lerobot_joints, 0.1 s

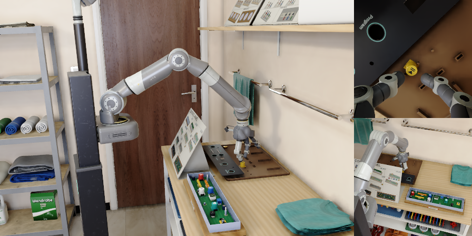R joints 20 54 1 80 -11 51 -68, 685 -207 66, 5 3 -100, 84 54 6, 27, tips 0 -26 176, 30 124 157, 0 24 178, -30 125 157. Torso joints 822. Base. Camera -190 -1717 738, 31 92 -26, 94 -33 -4
{"j1.pos": 20.4, "j2.pos": 53.8, "j3.pos": 1.3, "j4.pos": 79.9, "j5.pos": -11.0, "j6.pos": 51.4, "j7.pos": -68.1, "grip.pos": 18, "thumb_x.pos": 0.0, "thumb_y.pos": -26.1, "thumb_z.pos": 176.0, "index_x.pos": 30.3, "index_y.pos": 124.4, "index_z.pos": 157.3, "middle_x.pos": 0.0, "middle_y.pos": 23.9, "middle_z.pos": 177.8, "ring_x.pos": -30.3, "ring_y.pos": 124.7, "ring_z.pos": 156.8, "t1.pos": 822.4, "forward.pos": 0.0, "left.pos": 0.0, "turn_left.pos": 0.0}

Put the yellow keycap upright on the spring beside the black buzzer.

{"j1.pos": 20.3, "j2.pos": 53.9, "j3.pos": 1.2, "j4.pos": 79.9, "j5.pos": -10.8, "j6.pos": 51.2, "j7.pos": -67.6, "grip.pos": 18, "thumb_x.pos": 0.0, "thumb_y.pos": -27.2, "thumb_z.pos": 176.0, "index_x.pos": 30.3, "index_y.pos": 124.7, "index_z.pos": 157.2, "middle_x.pos": 0.0, "middle_y.pos": 24.9, "middle_z.pos": 177.8, "ring_x.pos": -30.3, "ring_y.pos": 124.3, "ring_z.pos": 157.3, "t1.pos": 822.3, "forward.pos": 0.0, "left.pos": 0.0, "turn_left.pos": 0.0}
